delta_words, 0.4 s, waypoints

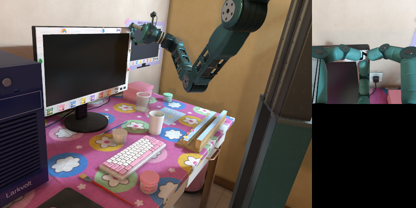R -114 103 1252, -85 -2 53, 45 53 72, 13, tips 0 -15 137, 13 8 136, -13 7 137. Base. Camera 548, 4 36 93, 99 -11 0

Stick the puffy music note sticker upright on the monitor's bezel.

R left 4 away 3 tipaway 0 close 13t500506496i492494494m507495495 B500500500
